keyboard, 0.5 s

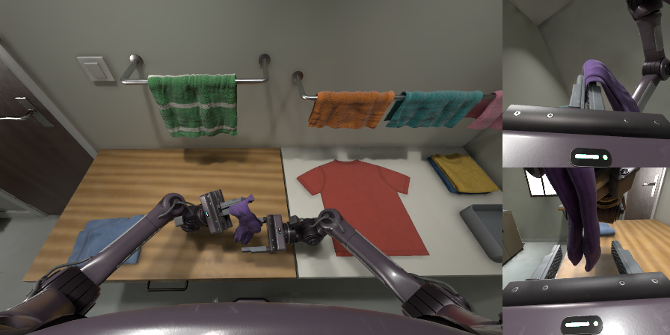R -20 638 226, -100 0 -6, -6 -5 100, 74. L -26 470 249, 76 -64 -8, 33 49 -81, 4. Base. Head 0 52. Camera 1553, 0 79 61, 100 0 0

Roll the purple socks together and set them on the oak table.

R> a11 s2 e1 x3 L> x4
